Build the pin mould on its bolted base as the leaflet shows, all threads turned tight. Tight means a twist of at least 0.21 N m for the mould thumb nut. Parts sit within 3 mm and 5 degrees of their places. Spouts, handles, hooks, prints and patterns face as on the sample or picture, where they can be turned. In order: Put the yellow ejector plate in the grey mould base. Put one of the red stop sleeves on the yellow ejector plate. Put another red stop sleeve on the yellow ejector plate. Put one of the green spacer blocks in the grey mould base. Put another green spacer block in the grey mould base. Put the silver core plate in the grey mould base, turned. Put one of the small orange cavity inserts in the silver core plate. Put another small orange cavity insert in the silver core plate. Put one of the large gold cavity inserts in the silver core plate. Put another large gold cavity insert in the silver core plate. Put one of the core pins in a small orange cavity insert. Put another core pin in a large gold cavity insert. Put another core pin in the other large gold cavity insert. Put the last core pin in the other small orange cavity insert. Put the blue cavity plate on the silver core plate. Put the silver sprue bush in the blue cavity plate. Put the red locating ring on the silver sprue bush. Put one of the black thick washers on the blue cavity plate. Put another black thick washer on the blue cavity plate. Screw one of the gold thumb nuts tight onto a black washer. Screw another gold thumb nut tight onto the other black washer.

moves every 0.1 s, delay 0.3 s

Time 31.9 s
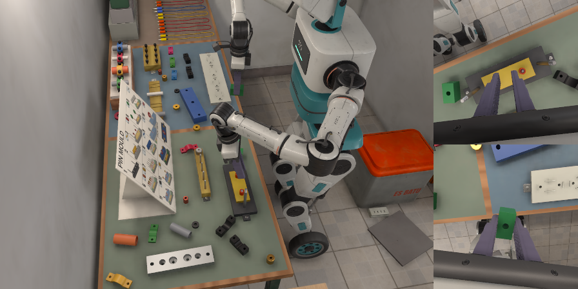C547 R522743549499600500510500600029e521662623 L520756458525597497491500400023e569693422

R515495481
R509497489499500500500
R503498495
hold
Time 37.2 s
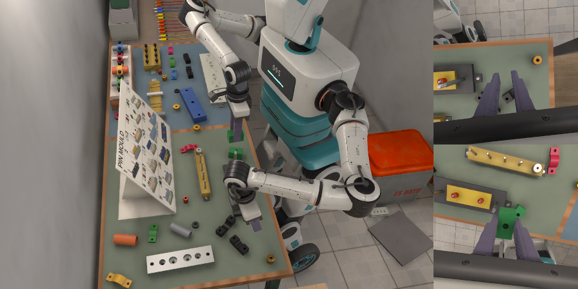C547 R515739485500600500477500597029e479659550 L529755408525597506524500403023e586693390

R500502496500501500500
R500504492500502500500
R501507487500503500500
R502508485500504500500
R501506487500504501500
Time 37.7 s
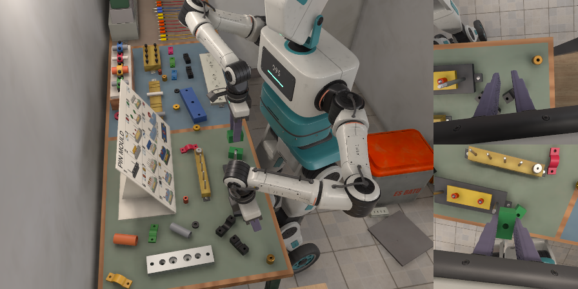C547 R515739485500600500477500597029e480659550 L529755408525597506524500403023e586693390

R500504491
R500502496499501500500
hold
hold
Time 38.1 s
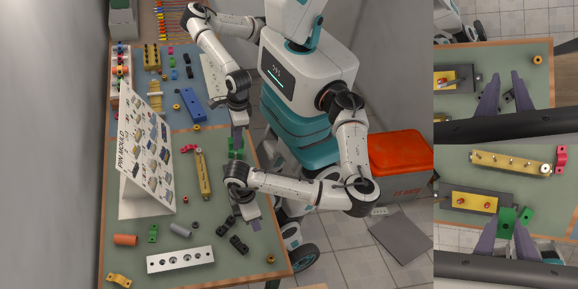C547 R515743479499600501483499599029e482661543 L529755408525597506524500403023e586693390

hold
R501503500
R501507500
R500512500
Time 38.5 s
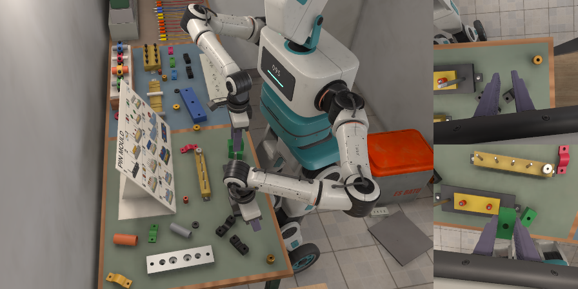C547 R515743478500600500484500599029e481662544 L529755408525597506524500403023e586693390

R500516500
R500522500
R500528500
R500531500
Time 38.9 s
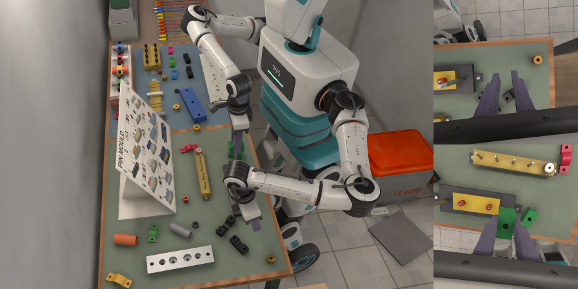C547 R515746478500600500484500599029e481663543 L529755408525597506524500403023e586693390

R500530500
R500528500e500510494
R500525500
R500518500
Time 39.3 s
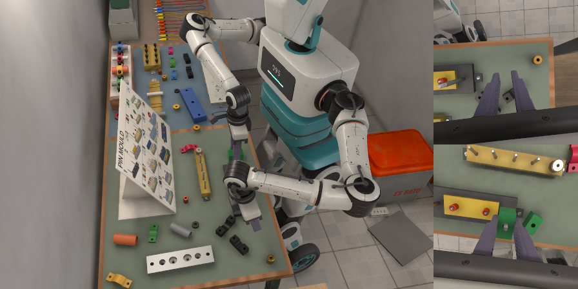C547 R515758478500600500484500599029e480669540 L529755408525597506524500403023e586693390

R500510500
R500504500
hold
hold
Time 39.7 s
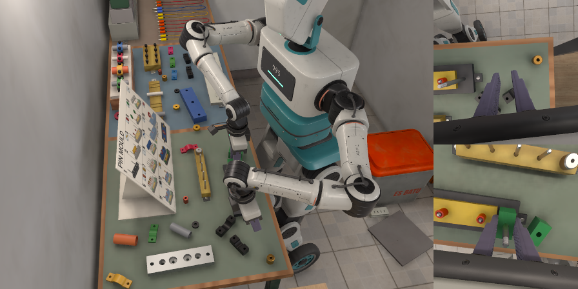C547 R515769478500600500484500599029e480674538 L529755408525597506524500403023e586693390

R500501500500500500510
R500501500500500500508
hold
hold
hold
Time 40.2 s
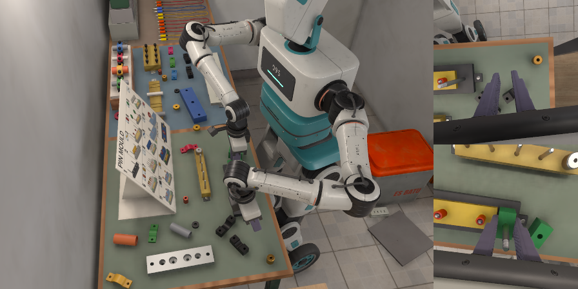C547 R515770478500600500484500599029e480674538 L529755408525597506524500403023e586693390

hold
R500496500 L500497500
R500491500 L500491501500501500500
R500482501500501500500 L499483505500502501500
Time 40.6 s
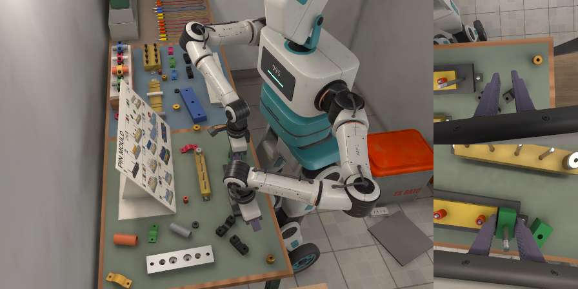C547 R515770478500600500484500599037e480674538 L529755408525597506524500403023e586693390

R500471501500504500500 L498475513500503502500
R499460502501507500500 L497475525499504503500
R497453505501509500500 L495482539499505503500
R494450510500511500500 L493490547500506503500
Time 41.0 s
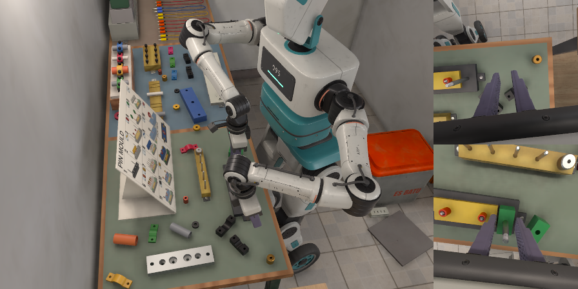C547 R515764478500600500485500599037e480672539 L529750410524597506522500403023e586692390

R491451516500512500500 L493495551500506503500
R487456523500512500500e499475532 L493497552500506503500e473494507
R483463530501512500500e498479539 L493497552500506503500e470492508
R479472537501511500500e495487544 L493497552500505503517
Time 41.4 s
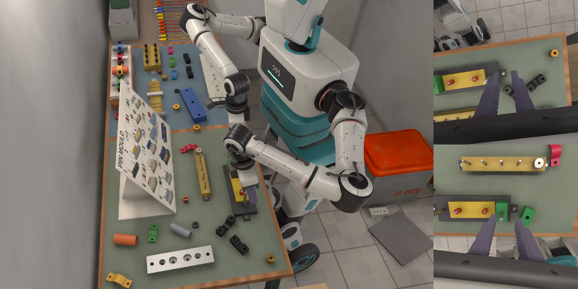C547 R513743481500600500500500600037e480662545 L526743427519598502514500401023e580690391

R476482542500511500500e494494549 L493497553501505503500
R475492545500512500500e494500552 L492496552501506504500
R475500546501512499500e496506551 L493496552501506504500
R474506546501512500500e499510550 L493498552501506504500
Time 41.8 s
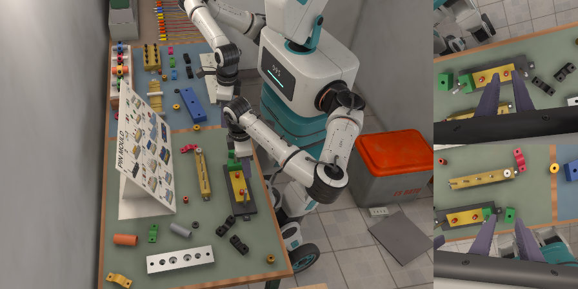C547 R505728496500600500518501598037e479653563 L523742451515599500506499400023e566687395

R474510545501512500500e501513550 L493500552501506503500
R474512545501511500491e504515549 L493506551501506503500
R475513545501511500500e507517548 L494517548501506504500
R475513544501512500500e510520546 L495529539501506504500
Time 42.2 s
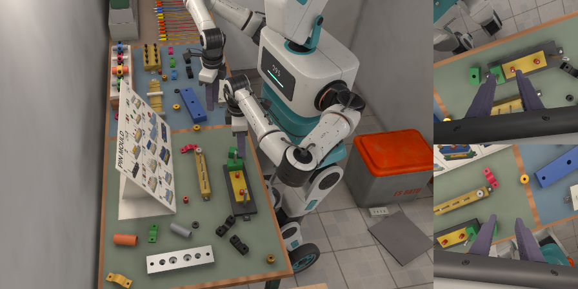C547 R494729516500600499536501593037e477656587 L520740474509600499496499400040e549684406

R475513544501512500500e513522544 L496538528501505503500
R475514544501511501500e517521543 L497541516501505503500
R475514544501511501500 L498537507501504503500
R475513545501512500500 L500527502501503502500
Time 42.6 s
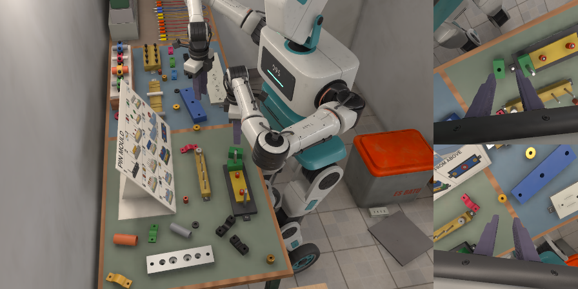C547 R483735536501600500552500585028e480664609 L518750493504600499487499401040e534685420

R474513545501512500500 L500517501501502501500
R474513545501512501500 L499510500501501501500
R475513545501512501500
R475513544501512500500
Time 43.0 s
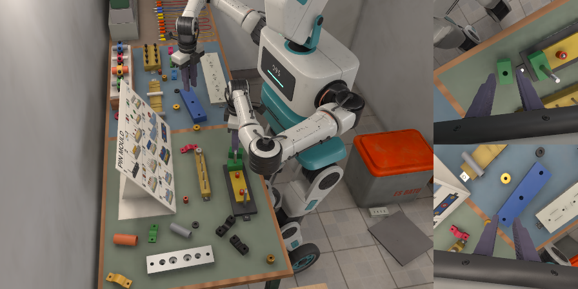C547 R471741556501600500567500574028e489675627 L517764497501600499481500402040e531693423

R474513544501511500500
R474513544500511501500
R475513545500512501500
R475513545501512501500
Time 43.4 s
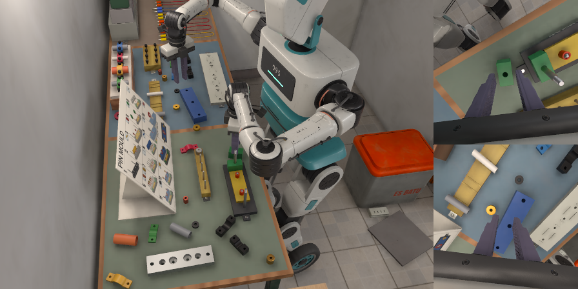C547 R460747576501600500579499561028e499685639 L517766497500600500481500402040e532695423

R474513544501512501500
R474513544501512500500
R474513544501512500500
R475514543501511501500
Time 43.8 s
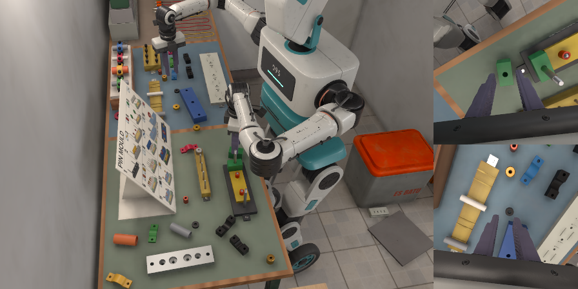C547 R449753596500600499589500546028e506691644 L517766497500600500481500402040e532695423

R475515541500511501500
R479517536500510501500
R484519527501508501500
R489517516501506501500
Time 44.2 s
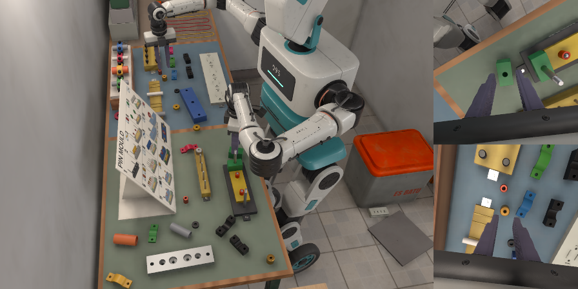C547 R438759616501600500596499529028e507692644 L517766497500600500481500402040e532695423

R494513506501504501500
R498508501
R500504500
R500501500
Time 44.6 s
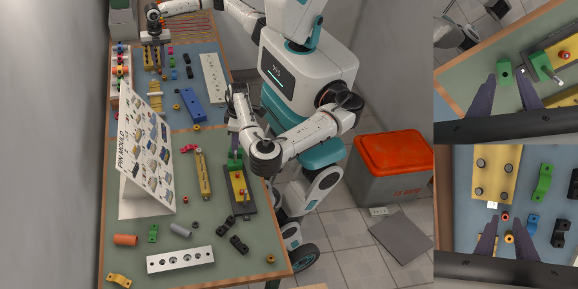C547 R432767627501600500598500517028e505691643 L517766497500600500481500402040e532695423

hold
hold
L501504500
L501509501
L501514501
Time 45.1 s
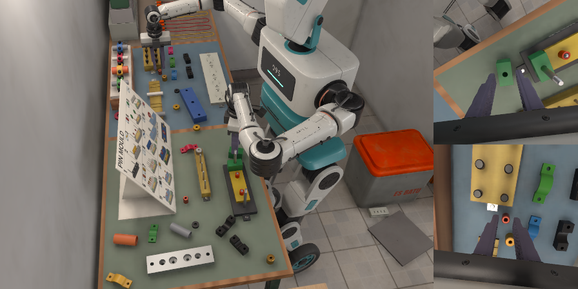C547 R432768627500600500599500517028e504692643 L517766497500600500481500402040e532695423

L500517500
L500514500
L500509500
L500505500
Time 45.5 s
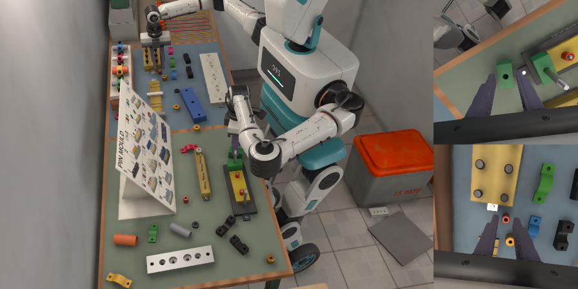C547 R432768627500600500599500517028e504692643 L517770497500600500481500402040e532697423

hold
L500500500
L500500500500500500460
hold
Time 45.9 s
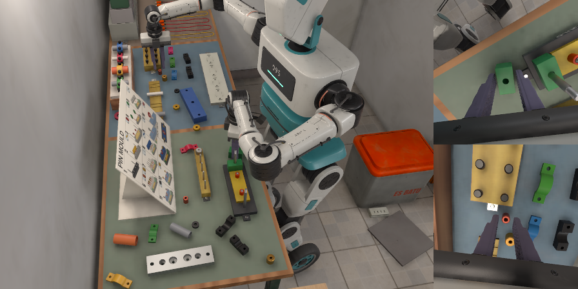C547 R432768627500600500599500517028e504692643 L517774497500600500481500402040e532700423

hold
hold
L500499500
L500493500
